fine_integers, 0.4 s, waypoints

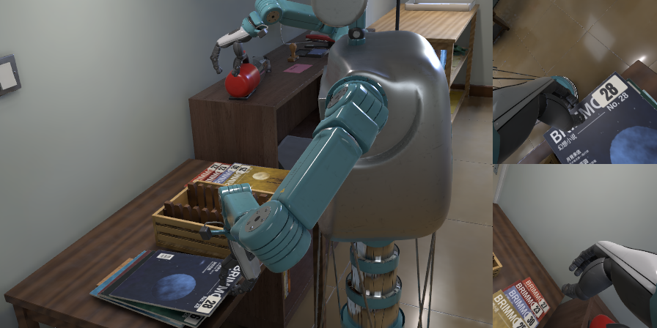R 441 -377 391, 17 0 -99, 99 0 17, 30, tips 15 24 125, 21 69 126, 4 69 126. L 337 243 56, 57 -17 -80, 77 -23 59, 7, tips 16 -37 123, 22 -60 124, 4 -58 125. Base. Camera 61 1285 842, 18 -89 -41, -98 -17 -6
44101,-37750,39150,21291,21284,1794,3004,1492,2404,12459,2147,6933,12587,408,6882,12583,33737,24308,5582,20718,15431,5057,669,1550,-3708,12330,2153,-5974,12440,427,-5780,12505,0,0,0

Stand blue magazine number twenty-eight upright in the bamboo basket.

44036,-37719,39140,21218,21363,1791,3034,1506,2396,12461,2144,6938,12585,411,6888,12579,35522,23825,12545,20722,15548,5014,0,1734,-5101,11812,2045,-4935,12096,444,-5241,12236,-2,-15,4
